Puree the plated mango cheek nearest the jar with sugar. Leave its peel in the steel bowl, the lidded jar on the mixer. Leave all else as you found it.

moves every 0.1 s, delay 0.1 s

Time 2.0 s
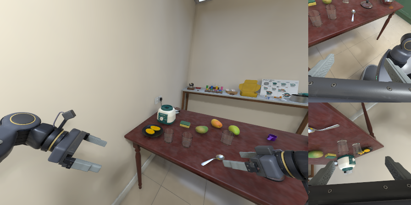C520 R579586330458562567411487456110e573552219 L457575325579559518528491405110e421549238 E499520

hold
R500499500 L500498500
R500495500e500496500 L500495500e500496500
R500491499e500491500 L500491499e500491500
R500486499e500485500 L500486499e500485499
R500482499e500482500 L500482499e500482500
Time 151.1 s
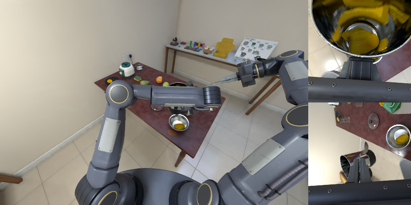C546 R593584373429561536553579470002e596553283 L543615353484584552596500528027e474563321 E506546

B521529498
B525534497
B528538496
B531542496
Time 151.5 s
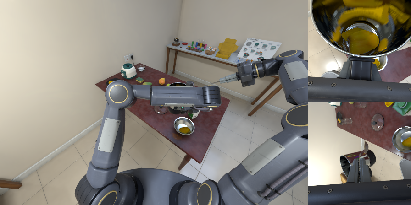C546 R593584373429561535554579470002e598553282 L543615353485584552596500529027e475563320 E506546

B535547495
B538551495
B540554495
B542557495
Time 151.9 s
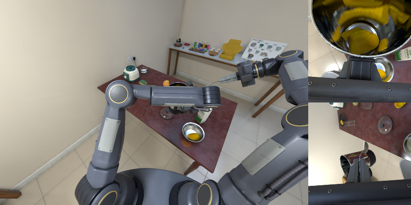C546 R593584373429561535554579470002e599553281 L543615353484584552596500529027e476563319 E506546

B543558494
B544560494
B545561494
B546563494
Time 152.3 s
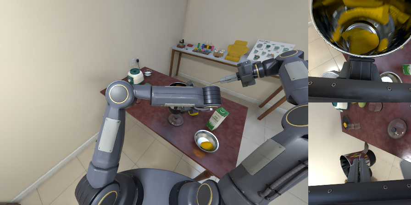C546 R593584373429561536554579470002e596553284 L544615352484584552596500528027e474563322 E506546

B546562494
B545561494
B545560494
B543559494
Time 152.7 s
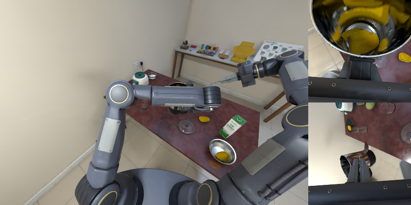C546 R594584373429561536554579470002e596553283 L544615352484584552596500528027e474563321 E506546

B541555495
B540554495
B536549496
B534546496
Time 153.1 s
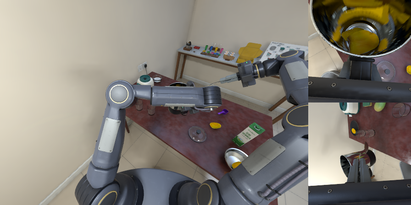C546 R594584373429561535554579470002e599553281 L544615352484584552596500529027e477563319 E506546

B530540496
B527537496
B523532497
B519527497
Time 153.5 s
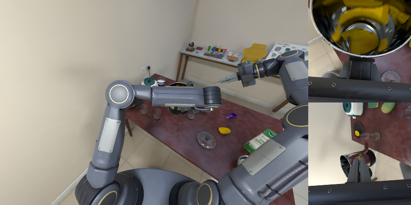C546 R594584372429561535554579470002e598553281 L544615352484584552596500528027e476563320 E506546

B515521498
B511515498
B507508499
B504503500
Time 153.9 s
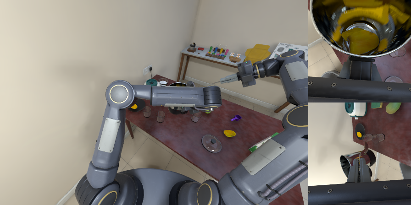C546 R594584372430561535554579470002e597553282 L544615352485584552596500529027e475563321 E506546

B507502501
B515503501
B526506500
B536508501
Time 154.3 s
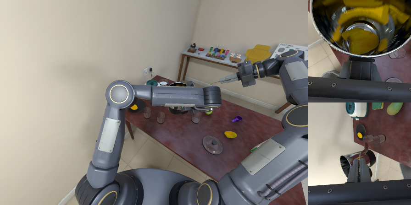C546 R594584373429561536554579470002e596553283 L544615353485584552596500528027e474563321 E506546

B546511501
B553512502
B558514502
B563515502
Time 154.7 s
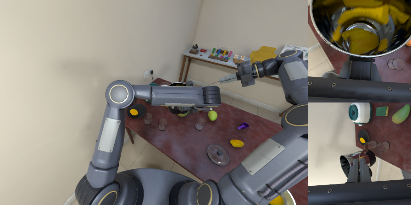C546 R593584373429561535554579470002e597553281 L544615353484584552596500529027e475563319 E506546

B568516502
B569516502
B570516503
B568516503
